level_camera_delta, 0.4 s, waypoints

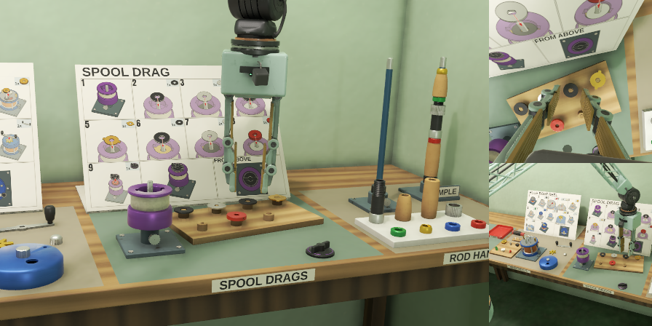R 21 319 1202, -1 100 -1, 100 1 0, 47. Camera 1170, 1 23 97, 100 -4 0

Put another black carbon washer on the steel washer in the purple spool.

R500526500501500499500
